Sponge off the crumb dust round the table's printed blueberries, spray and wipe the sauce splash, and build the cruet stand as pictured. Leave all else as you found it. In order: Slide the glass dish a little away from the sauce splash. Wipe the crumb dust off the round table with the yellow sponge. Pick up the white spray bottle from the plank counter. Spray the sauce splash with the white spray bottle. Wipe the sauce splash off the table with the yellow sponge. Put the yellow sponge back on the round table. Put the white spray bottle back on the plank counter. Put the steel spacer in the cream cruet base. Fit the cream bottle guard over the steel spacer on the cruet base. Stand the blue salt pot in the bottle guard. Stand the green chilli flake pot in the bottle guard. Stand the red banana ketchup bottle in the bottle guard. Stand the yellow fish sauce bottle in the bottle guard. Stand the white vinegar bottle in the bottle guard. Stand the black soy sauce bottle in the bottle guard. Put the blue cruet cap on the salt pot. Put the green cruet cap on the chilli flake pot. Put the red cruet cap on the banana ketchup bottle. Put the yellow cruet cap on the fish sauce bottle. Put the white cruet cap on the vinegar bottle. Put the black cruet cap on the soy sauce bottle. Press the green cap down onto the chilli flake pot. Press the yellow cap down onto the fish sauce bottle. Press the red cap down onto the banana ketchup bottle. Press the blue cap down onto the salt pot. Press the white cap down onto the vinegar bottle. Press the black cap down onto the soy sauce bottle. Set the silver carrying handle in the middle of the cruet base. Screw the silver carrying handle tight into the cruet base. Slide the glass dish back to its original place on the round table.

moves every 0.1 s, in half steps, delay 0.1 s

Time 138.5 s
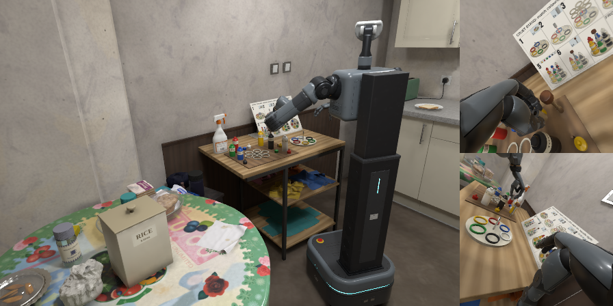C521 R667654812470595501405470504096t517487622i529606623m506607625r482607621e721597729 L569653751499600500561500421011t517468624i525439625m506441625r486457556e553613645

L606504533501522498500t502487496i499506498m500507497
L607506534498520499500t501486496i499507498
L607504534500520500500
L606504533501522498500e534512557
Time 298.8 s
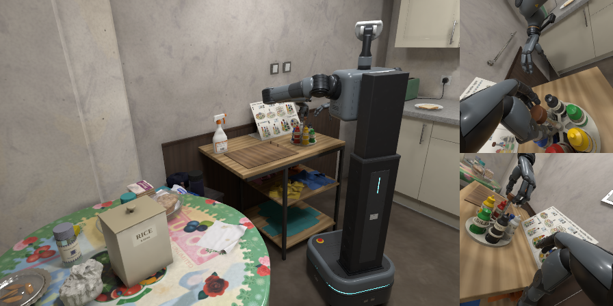C521 R667654812470595501405469504096t517487622i529606623m506607625r482607621e721597729 L622644767500600500471500404043t517483624i526423625m506423624r487460566e551586678

L502500501500400500500
L502500501500396500500
L502500504500394500500
L502502501499396502500e577538551
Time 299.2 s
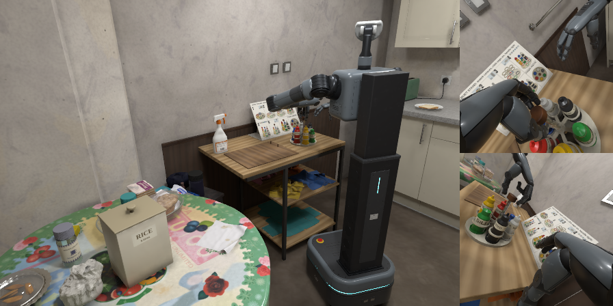C521 R667654812470595501405470504096t517487622i529606623m506607625r482607621e721597729 L622644768501600500545500411043t517483624i526423625m506423624r487460566e561598684

L502500501499404502500
L503500499499438502500
L501500498
hold
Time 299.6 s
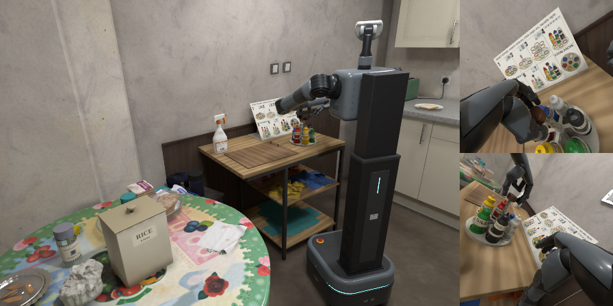C521 R667654812469595501405469505096t517487622i529606623m506607625r482607621e721597729 L622644768500600500574500433043t517483624i526423625m506423624r487460566e572602690

hold
L498498499499496502500t500497500i500504500m500503500
L500496500500492500500t500495500i499506500m500505500
L502498501500492500500i499506500
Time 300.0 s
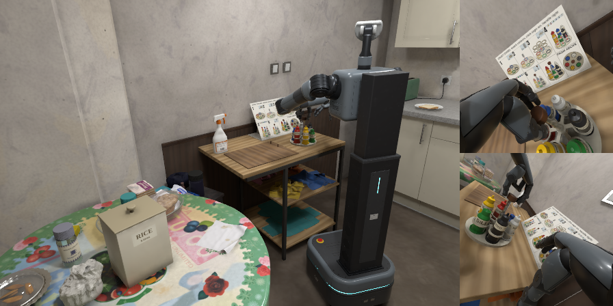C521 R667654812469595501405469504096t517487622i529606623m506607625r482607621e721597729 L622643768500600500577500436036t517480624i526428625m506427624r487460566e573602691

L500500500500494500500t500496500i499506500m500505500
L498500499500496500500t500496500i499506500m500505500
Lt500496500i499507500m500505500
L501500498500502500500t500501500i500501499m500505500
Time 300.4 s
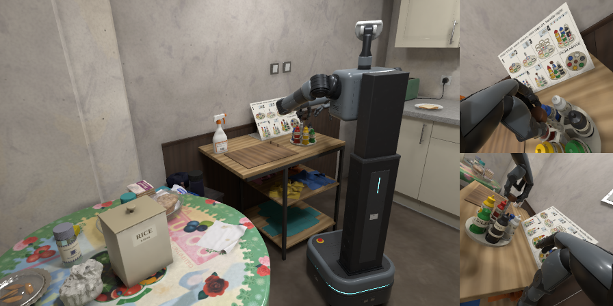C521 R667654812469595501405469504096t517487622i529606623m506607625r482607621e721597729 L622643768500600500578500438030t517478624i525432626m506431625r487460566e573603691

L501500498500512500500t500493498i500506498m500503499
L501502498500548500500t502478494i499513496m500509496r500500498e458482480
L499502497500584500500t503465487i498520494m500515493r500500497
L499500497500600500500t503467489i498518494m500514494
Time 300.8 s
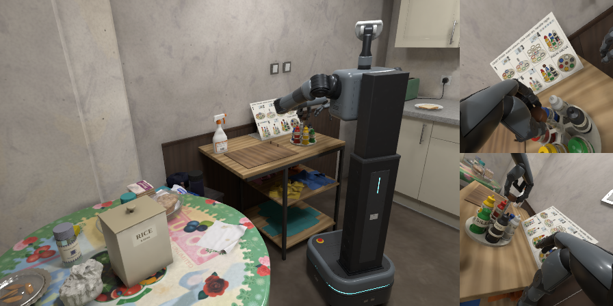C521 R667654812469595501405469504096t517487622i529606623m506607625r482607621e720597729 L622643768500600500554500416027t517476623i525433625m506433624r487459565e565599687

L499500497500602500500t504465487i498520494m500515494r500500497e429458455
L498500496500604500500t504464486i498521493m500516493r500500497
L498500496500604500500
L497500498501602498500r500500497
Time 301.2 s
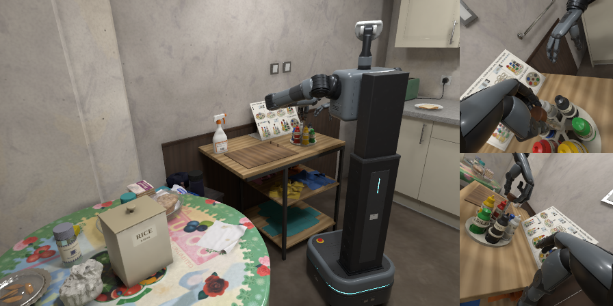C521 R667654812469595501405469505096t517487622i529606623m506607625r482607621e721597729 L622644767499600500480499402026t517475623i525432625m506432624r487459561e553590679

L497500498501598498500e477428503
L496500500500592500500
L495500501500584500500i498522492m500517493r500499498
L495500501500584500500
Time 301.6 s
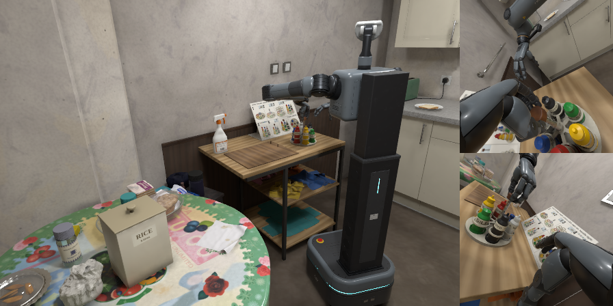C521 R667654812469595501405469505096t517487622i529606623m506607625r482607621e721597729 L622644767500600500423500437026t517475623i525432625m506432624r487459559e551578681

L495500501500588500500
L495500501500590500500r500499498
L495500501500596500500
L496500502499602502500
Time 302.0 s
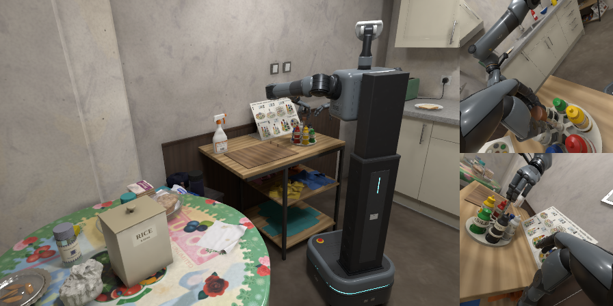C521 R667654812469595502405469505096t517487622i529606623m506607625r482607621e721597729 L621644767500600501400500498026t517475623i525432625m506432624r487458557e559580691

L496500502499606502500
L496500502499604502500e601488570
L498500503499604502500
L499500502499594502500e604480551
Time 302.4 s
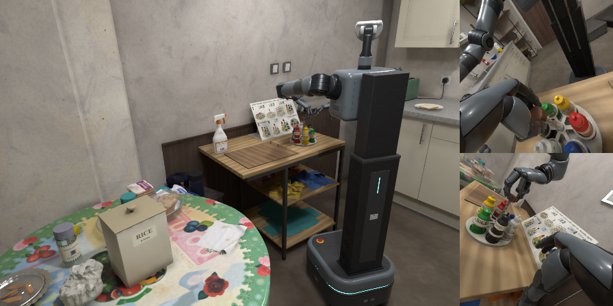C521 R667654812469595501405469504096t517487622i529606623m506607625r482607621e721597729 L621644767501600500433501575026t517475623i525432625m506432624r486458556e580580705

L499500502499558502500
hold
hold
Lt503467488i498521493
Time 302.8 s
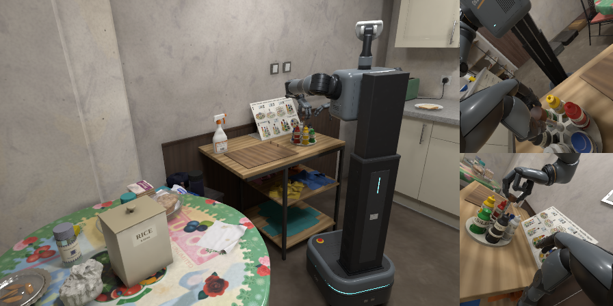C521 R667654812469595501405469504096t517487622i529606623m506607625r482607621e721597729 L621644767501600500447501585026t517475623i525432625m506432624r486458556e588578708

Lt501483495i499510497m500508497
L497498501t501500500i500499500m500501500
L497498501500496500500t500501500m500499500
L498498499500488500500t500502500i500499500m500499500
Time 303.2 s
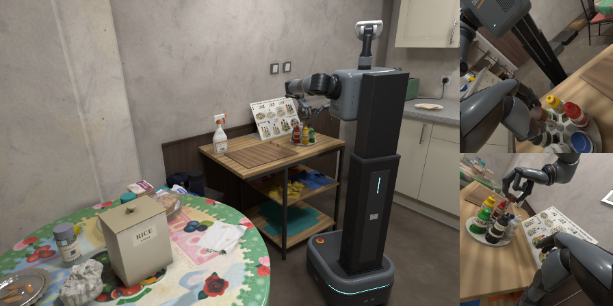C521 R667654812469595501405469504096t517487622i529606623m506607625r482607621e721597729 L621644767501600500446501584030t517477623i526430625m506430625r486458556e588578708

L498498499500458500500t500502500i500499500m500499500
L498498499500426500500t500503500i500498500m500498500
L498498499500410500500t500507500i501492499m500492499r500501504e407504453
L498498499498406499500t500505500i501492499m500492499r500501505
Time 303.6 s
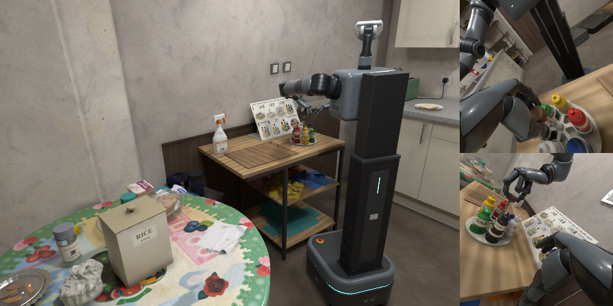C521 R667654812469595501405469504096t517487622i529606623m506607625r482607621e721597729 L620643768499600501410499544040t517482623i526425625m506425624r487458558e574579702

L501500498498408499500i500495500m500495500r500500507
L502500497499408497500i500499500m500500501r500501506e422492439
L502500497499406497500i500502500r500501505
L502500497499414497500
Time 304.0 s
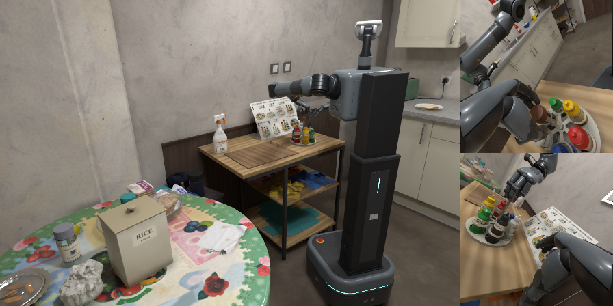C521 R667654812469595501405469504096t517487622i529606623m506607625r482607621e721597729 L620644767499600500401499486044t517483623i526422625m506423625r487459565e557577689

L504498498501446498500
L503498499501480498500r500500501
hold
hold
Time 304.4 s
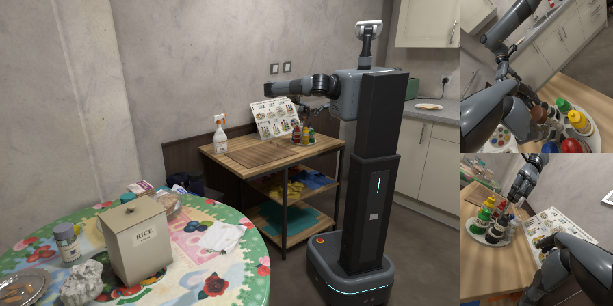C521 R667654812469595501405469504096t517487622i529606623m506607625r482607621e721597729 L621644767500600500407500462044t517484623i526423624m506423625r487460566e553576686

hold
Le500518496
L501500498e502542489
Le505556487
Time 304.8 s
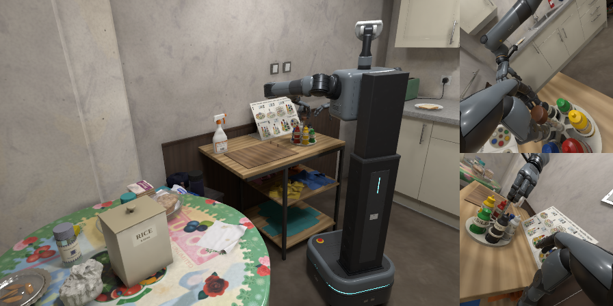C521 R667654812469595501405469504096t517487622i529606623m506607625r482607621e721597729 L621644767500600500407500463044t517484623i526423624m506423625r487460567e554580685

Le510560487
Le512560486
Le516556488
L498500499
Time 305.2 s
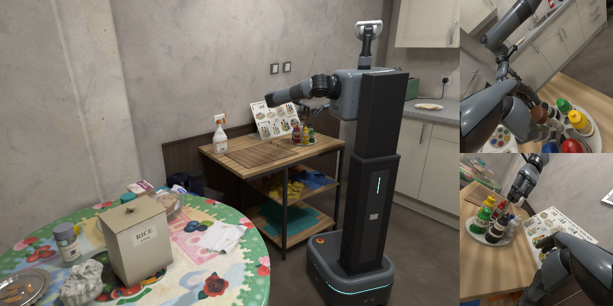C521 R667654812469595501405469505096t517487622i529606623m506607625r482607621e721597729 L621644767500600500407500463044t517484623i526423624m506423625r487460567e556592682

Le505514496
hold
hold
hold
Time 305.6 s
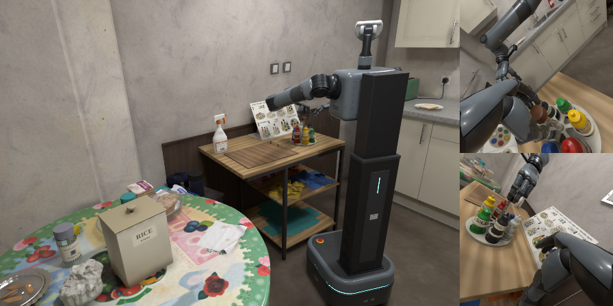C521 R667654812469595501405469504096t517487622i529606623m506607625r482607621e721597729 L621644767500600500407500463044t517484623i526423624m506423625r487460567e557594681

L503500499500496500500t500495500i500505500m500506499
L503500499500492500500
L503500499500492500500
L501500498500492500500t500497500i500504500m500505500
L500500500500494500500t500497500i500504500
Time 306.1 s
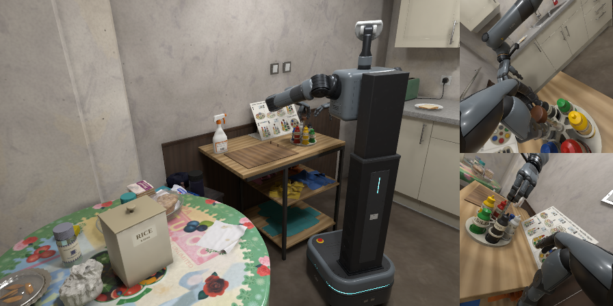C521 R667654812469595501405469504096t517487622i529606623m506607625r482607621e721597729 L621644767500600500410500457033t517479623i526428624m506429624r487460567e556594681

Li500504500m500504500
L500502500499502502500t500497500i500499500m500499500
L498502499499512502500t500494499i500503499m500503499
L498502499500542500500t502479495i499510498m500510497r500500497
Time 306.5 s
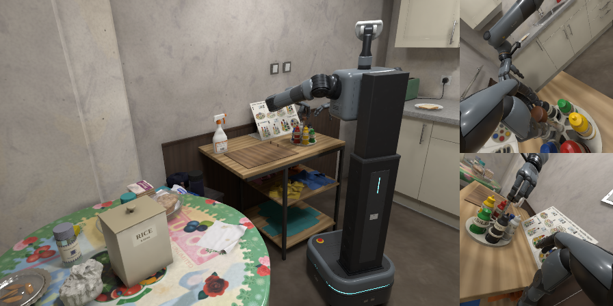C521 R667654812469595501405469504096t517487622i529606623m506607625r482607621e721597729 L622644767500600500409500458031t517477623i526430625m506430625r487460567e557594681

L498502499500574500500t503468488i499518495m500518493
L499500502500588500500t503466487i498519494m500519492r500500497
L499500502500592500500t504465487i498520494m500520492r500500497
L500500500502592501500r500500497
